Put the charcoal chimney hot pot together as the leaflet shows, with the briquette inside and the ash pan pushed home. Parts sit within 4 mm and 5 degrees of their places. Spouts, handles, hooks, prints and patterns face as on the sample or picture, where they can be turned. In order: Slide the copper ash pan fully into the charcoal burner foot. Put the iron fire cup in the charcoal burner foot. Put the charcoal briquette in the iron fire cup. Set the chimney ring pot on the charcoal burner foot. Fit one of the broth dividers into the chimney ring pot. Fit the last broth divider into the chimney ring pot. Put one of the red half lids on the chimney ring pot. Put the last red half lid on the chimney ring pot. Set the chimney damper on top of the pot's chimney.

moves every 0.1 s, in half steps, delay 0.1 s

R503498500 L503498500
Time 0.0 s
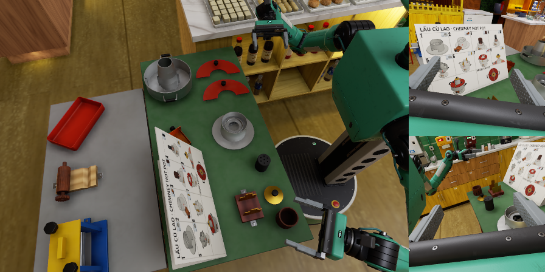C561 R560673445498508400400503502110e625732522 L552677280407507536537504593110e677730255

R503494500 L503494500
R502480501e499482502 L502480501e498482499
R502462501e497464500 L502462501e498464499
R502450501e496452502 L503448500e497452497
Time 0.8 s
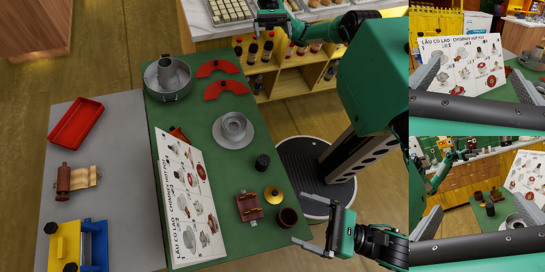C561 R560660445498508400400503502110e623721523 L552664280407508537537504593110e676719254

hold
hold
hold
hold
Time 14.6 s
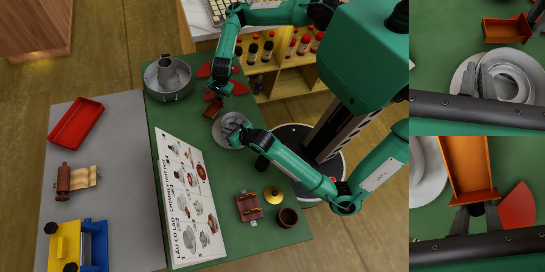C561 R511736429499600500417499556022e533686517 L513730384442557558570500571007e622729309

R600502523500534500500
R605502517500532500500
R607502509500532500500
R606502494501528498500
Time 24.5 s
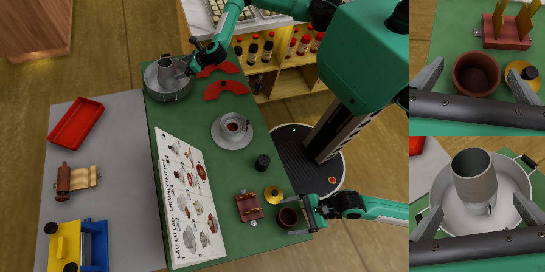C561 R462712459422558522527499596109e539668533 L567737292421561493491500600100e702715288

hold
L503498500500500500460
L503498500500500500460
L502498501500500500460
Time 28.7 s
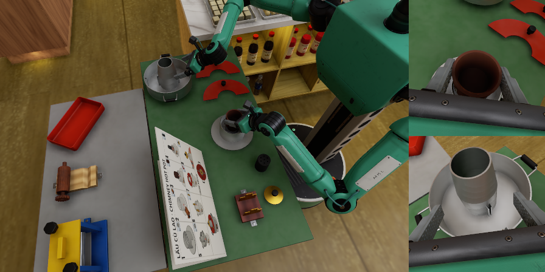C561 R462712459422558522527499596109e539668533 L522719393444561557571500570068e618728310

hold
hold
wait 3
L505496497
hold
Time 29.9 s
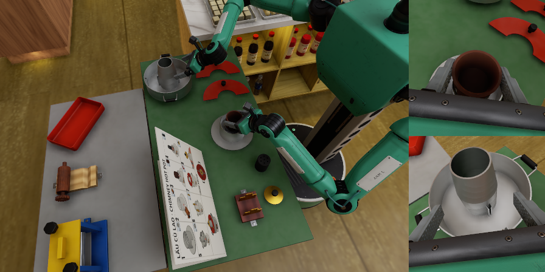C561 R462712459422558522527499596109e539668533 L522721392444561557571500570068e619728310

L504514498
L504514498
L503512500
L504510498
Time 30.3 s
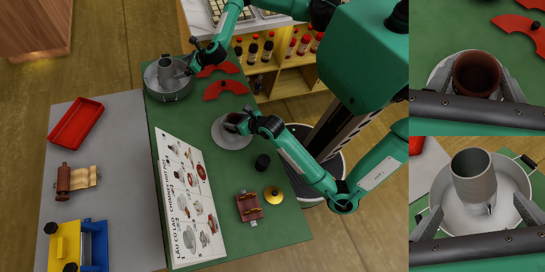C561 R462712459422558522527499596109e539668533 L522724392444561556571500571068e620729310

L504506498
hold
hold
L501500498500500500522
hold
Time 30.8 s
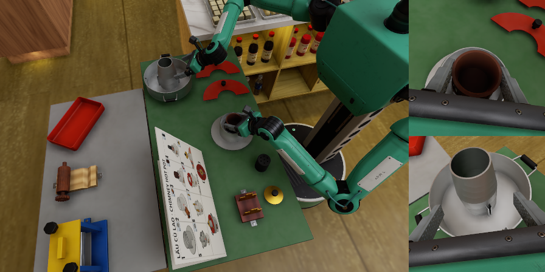C561 R462712459422558522527499596109e539668533 L522725392444561556571500571068e621729310

hold
hold
hold
hold
L507490495
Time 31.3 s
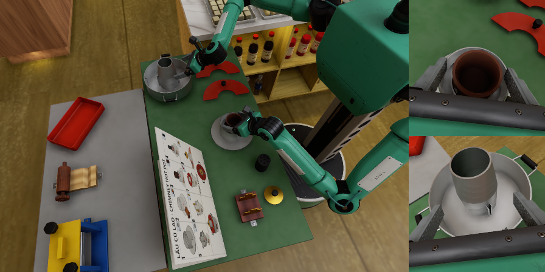C561 R462712459422558522527499596109e539668533 L522725392444561556571500571090e621729310

L515482489
L529470472499496502500
L540462458500494500500
L551464441500490500500
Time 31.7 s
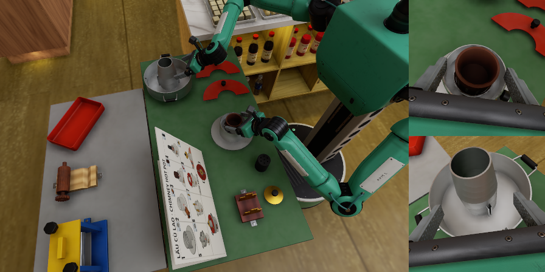C561 R462712459422558522527499596109e539668533 L526721388443561555570501572090e622729308

L557472431500488500492
L563484425500486500500
L562492422500486500500
L564498420500484500500
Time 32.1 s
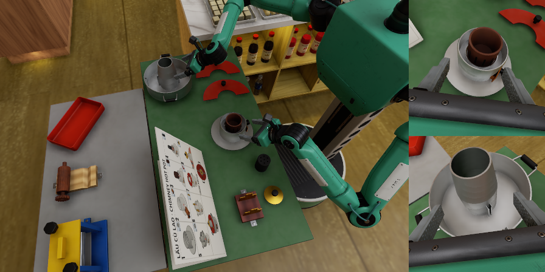C561 R462712459422558522527499596109e539668533 L537716374438561550563500578082e634728298

L565500419500482500500
L565504419500482500500
L562506419500484500500
L557510422500482500500
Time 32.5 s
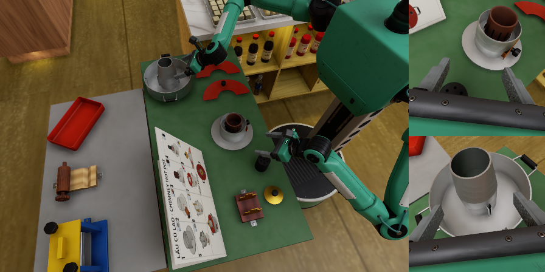C561 R462712459422558522527499596109e539668533 L550717357432561542553500585082e654726288

L546516432500482500500
L526522456500486500500
L505524481500490500500
L495516496
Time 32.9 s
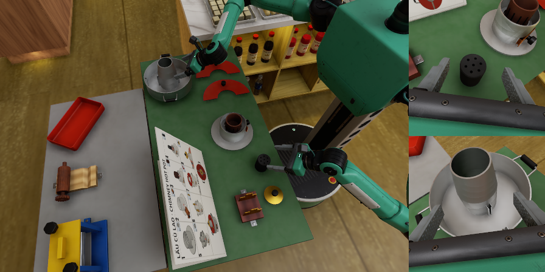C561 R462712459422558522527499596109e539668533 L558721345428561534543500590082e672721283

L496506499
L500500500
hold
hold
hold
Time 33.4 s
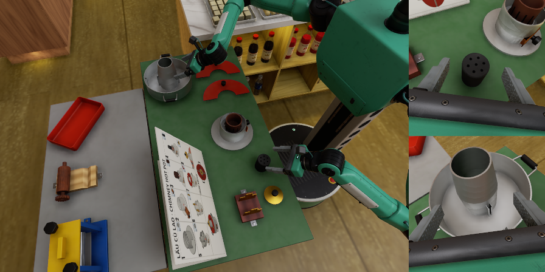C561 R462712459422558522527499596109e539668533 L557723345428561533542500591082e673722284

hold
hold
hold
L500500500
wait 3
L497504503
L492512506
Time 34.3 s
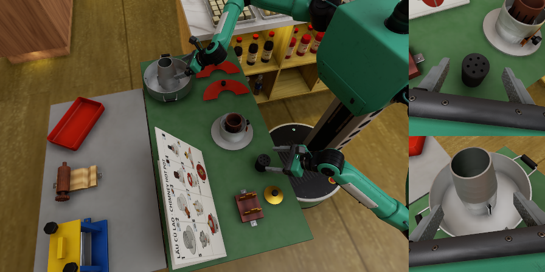C561 R462712459422558522527499596109e539668533 L557723345428561533542500591082e672722284

L484522510
L478528511
L478530511
L482526509
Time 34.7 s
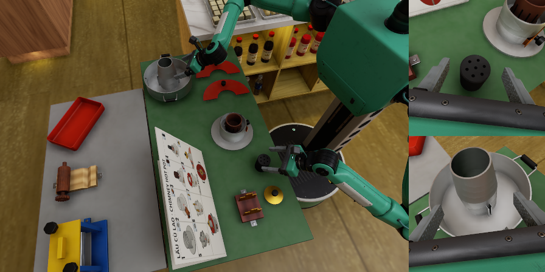C561 R462712459422558522527499596109e539668533 L554727347428561533542500591082e670725287

L489518507
L492510504
hold
hold
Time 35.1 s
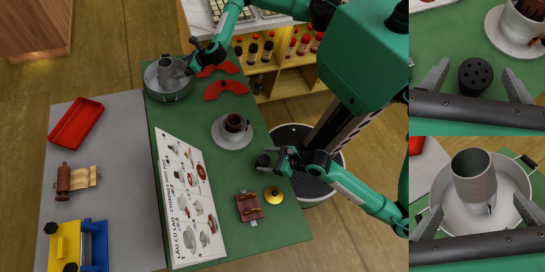C561 R462712459422558522527499596109e539668533 L550731349428561533542500591082e668727290

hold
L503498500502500501460
L503498500502500501460
L503500500500500500460
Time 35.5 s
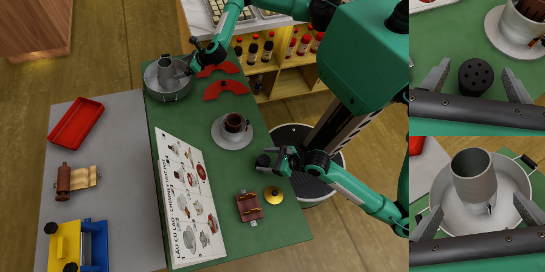C561 R462712459422558522527499596109e539668533 L550732349428560534542500591070e668727290

L503498500500500500460
L503500500500500500490
L503500500500500500490
L503500500500500500490
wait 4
L503492500
L502482501
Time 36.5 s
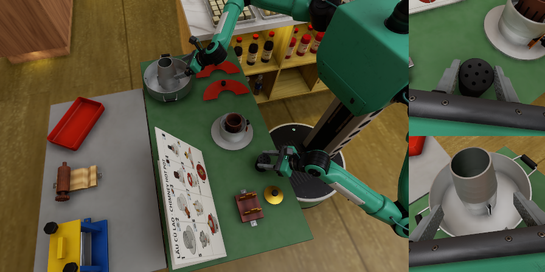C561 R462712459422558522527499596109e539668533 L550732349428560534542500591051e669727290

L499464504500502500500
L495450509
L490438518500506500500
L483434530500510500500
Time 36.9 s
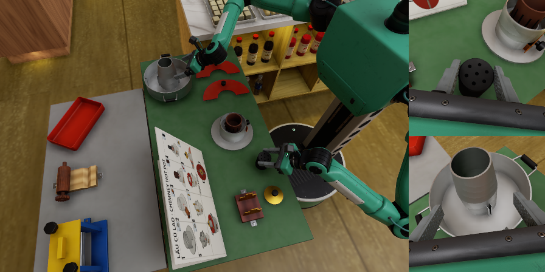C561 R462712459422558522527499596109e539668533 L550726350428561534543499590051e665727289

L473438545500516500500
L467444556502518501500
L462450565502520501500
L458454572502522501500
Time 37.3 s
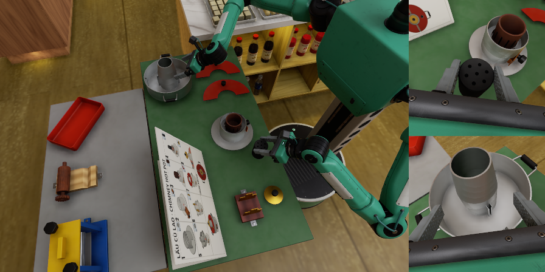C561 R462712459422558522527499596109e539668533 L543712360433561542553499585051e643726291

L455458577499526502500
L452460580500526500500
L452462580500526500500
L455464579502526501500
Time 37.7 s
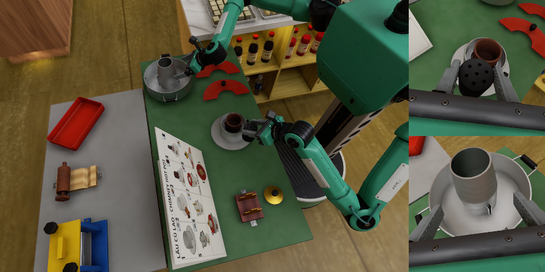C561 R462712459422558522527499596109e539668533 L533704376441561554567499574051e621722298

L456474575502526501500
L461488566502522501500
L476504545502516501500
L491516521502510501500
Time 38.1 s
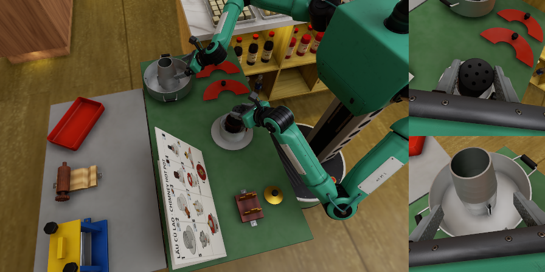C561 R462712459422558522527499596109e539668533 L524700390450560562578499563051e609718304

L499514504
L503506500
L503500500
hold
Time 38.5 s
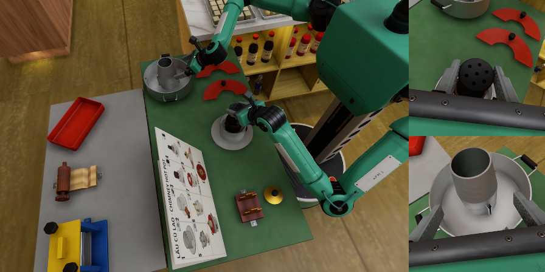C561 R462712459422558522527499596109e539668533 L522703393453560565581499559051e608719306

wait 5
L504496498
hold
hold
hold
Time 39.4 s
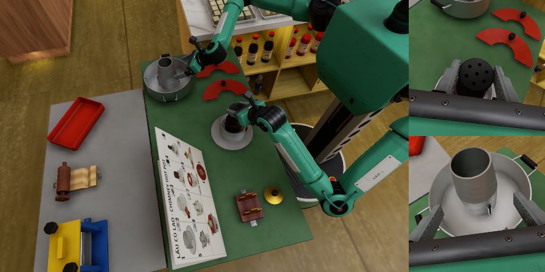C561 R462712459422558522527499596109e539668533 L522703393453560565581499559051e608719306

L501506498499500502500
L501514498e505510507
L501530498
L503542500500500500500
L503548500
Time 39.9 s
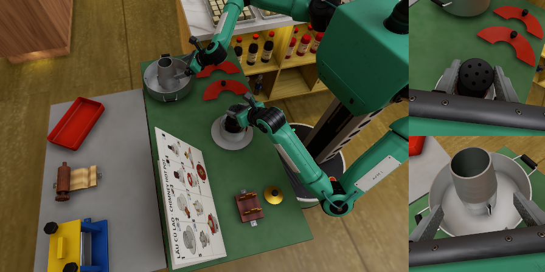C561 R462712459422558522527499596109e539668533 L522706393453560564581500559051e610721306

L504544498
L504536498
L503528500
L503518500
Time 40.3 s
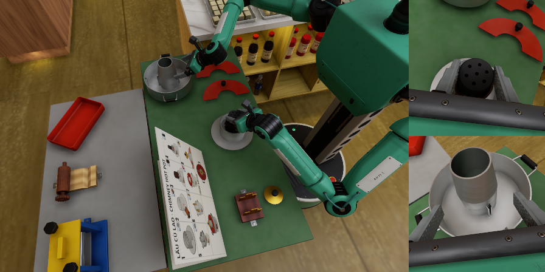C561 R462712459422558522527499596109e539668533 L522716393453560564581500559051e615725307

L501510498
L503504497
hold
hold
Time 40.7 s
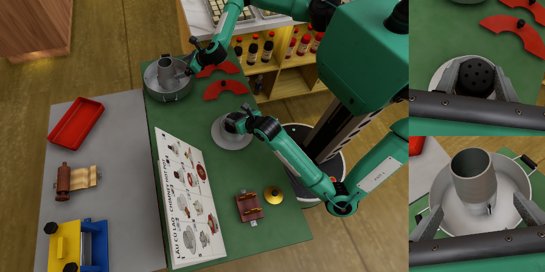C561 R462712459422558522527499596109e539668533 L522718393453560565581500559051e616725307

R492504501 L503502500498500499523
R479514503
R465524507
R454532511e490506487
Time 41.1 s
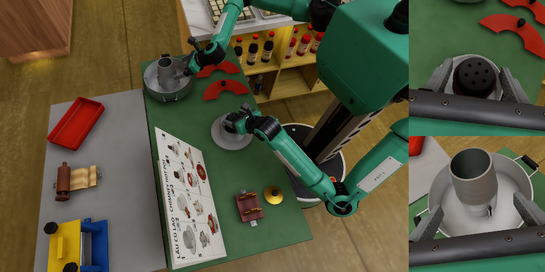C561 R459714460422558522527499596109e538669532 L522719393453561564581500559074e616725307

R450534513
R451532512
R458530510
R464524509
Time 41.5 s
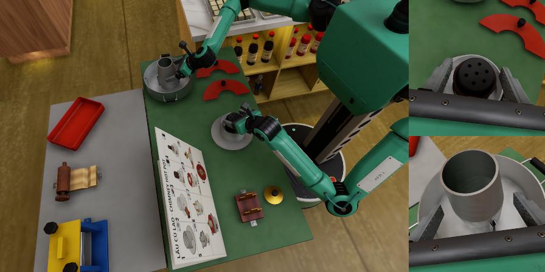C561 R448722463422558523527499596109e536671529 L522719393453561564581500559074e616725307

R476516506
R488508505
R496502502
hold
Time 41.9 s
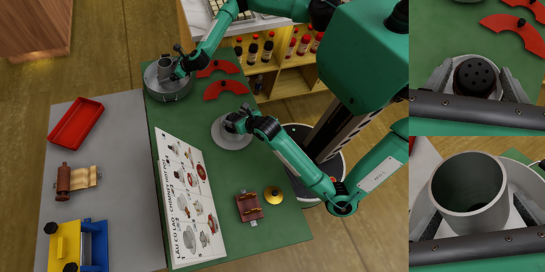C561 R443725464422558522527499596109e536672528 L522719393453561564581500559074e616725307

hold
R504496498500500500460
R503496500500500500460
R501496498500500500460
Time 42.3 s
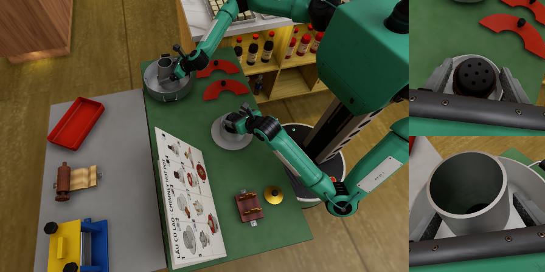C561 R443725464422558522527499596092e536672528 L522719393453561564581500559074e616725307

R501498498500500500460
R501498498500500500490
R501498498500500500490 L501498498
R503498500500500500490
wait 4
R501492498 L506490492
R501484498 L511480483500496500500
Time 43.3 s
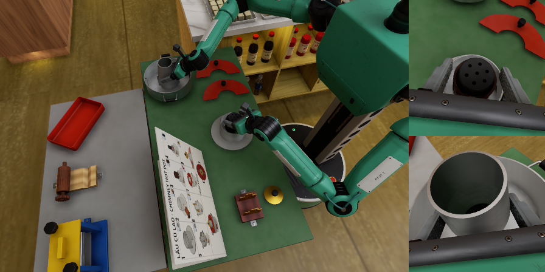C561 R443725464422558522527499596092e536672528 L522719393453561564581500559074e616725307

R504468495 L519468464500490500500
R509450492500500503500 L526462446500486500500
R522432479499498504500 L530466426500480500500
R538424467500496503500 L527476414498474499460
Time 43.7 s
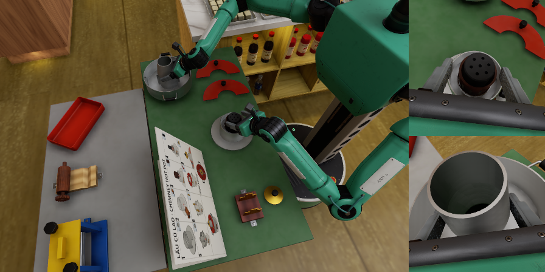C561 R444722463422559522527499596092e536671529 L525714386450561561577499564074e619724302

R552426453500494503500 L525488407498470499460e551504467
R560434443500494503500e488488490 L521496406497468497463
R571444434500492503500e484492484 L521500406497466497500
R577446426500492503500e479500475 L520500404498466499500
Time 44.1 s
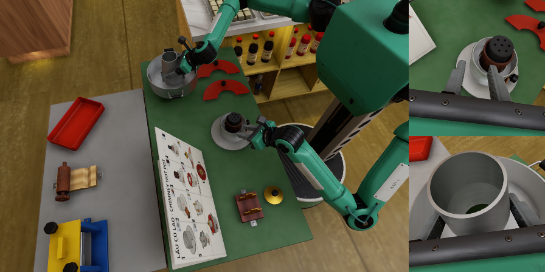C561 R453709455421559520524499597092e535668529 L530711368439562549562500578031e629724295

R582452423499492502500e476506470 L521504403498466499500
R581450421499490502500e472506461 L521502403498468499500
R582452423499490502500e470508457 L522502404498468496500
R582452423499490504500e467508446 L521500406498466496500
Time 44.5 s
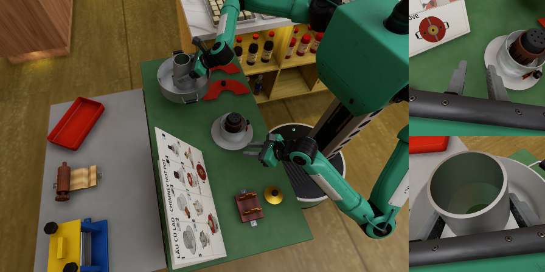C561 R471699438420559515517499599092e529669521 L534711345429564530539500592031e644723287

R581452421499492504500e460502438 L521502406498466499500
R581452421499490502500e456482427 L521502403498466499500
R584452421499490502500e452454424 L524502403500466497500
R584452421499490502500e451436415 L524502403500466497500
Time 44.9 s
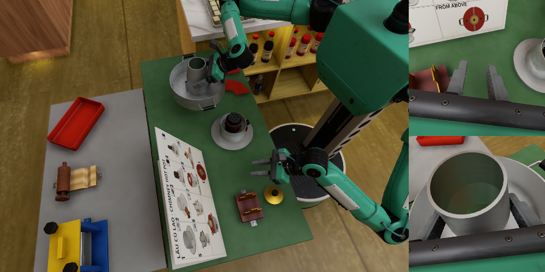C561 R487690423419558509511499599092e520665507 L538712325426566512516500599031e654721283

R582456423499490502500e455424408 L524502405500466497500
R582458423499490502500e458416400 L521504409500466497500e519494495
R581466427500492503500e466412394 L514512418500468497500e519498495
R581476427502492501500e475414386 L507520433500470497500
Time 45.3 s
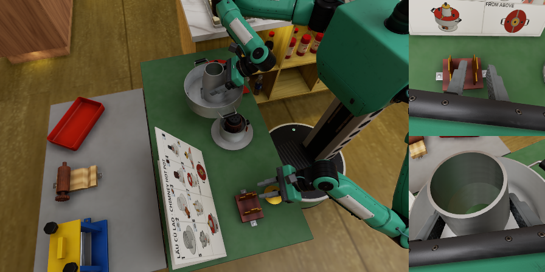C561 R503683407419558504505500600092e512649487 L542713306426567494492500600031e660720281

R577494429500490500500e488414386 L498522459498476499500
R571512437499490502500e497426391 L493520484498484499500
R553532455e502440410 L494514498500490500500
R533540476502496501500e505454434
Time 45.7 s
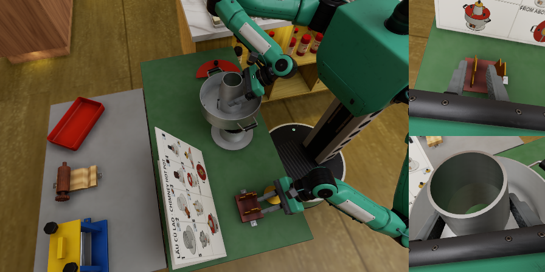C561 R516683394418558500500500600092e510637470 L541718298429568484478500597031e660721283

R516536490e504468464
R510522498500498500500e504480480
R504508501e505484488 L500498503
R504500501e504480493
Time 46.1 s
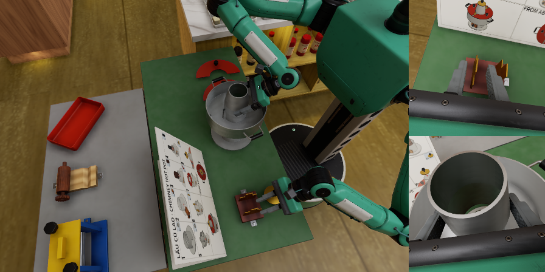C561 R520691390418558498497500600092e511630460 L541718298429568482476500597031e660722284

R503496503e504486495
Re503496497
hold
hold
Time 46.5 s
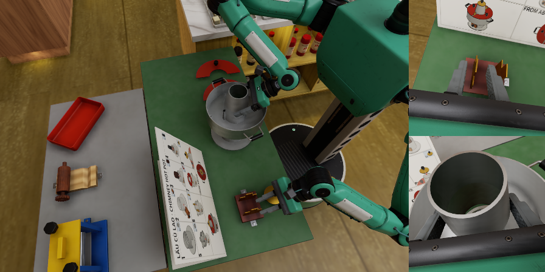C561 R520692390418558498497500600092e512628460 L541718298429568482476500597031e660722284

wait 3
R502492504 L502498504
hold
hold
R504494501
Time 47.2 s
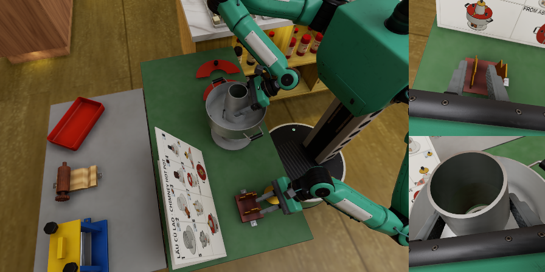C561 R520692390418558498497500600092e512628460 L541719298429568482476500597031e660722284

hold
R504498501e502498494
R505504504e504490493
R505518504500500503500e504486483
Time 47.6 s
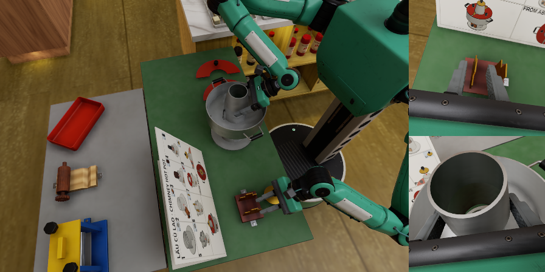C561 R520692390418558498497500600092e512627459 L541719298429568482476500597031e660722284

R505534504e502498476
R504544501e498516477
R503546503e497526482
R503538503e495526491
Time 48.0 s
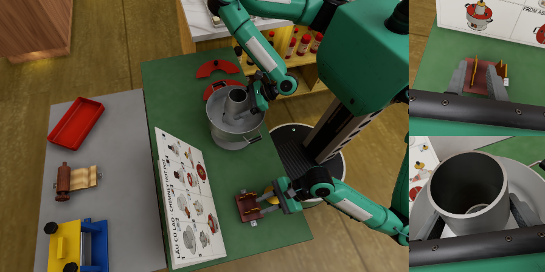C561 R520701390418557498497500600092e512630455 L541719298429568482476500597031e660722284

R503528503e496522492
R504520501e497518495
R504510501e497510497
R503504503e500504497
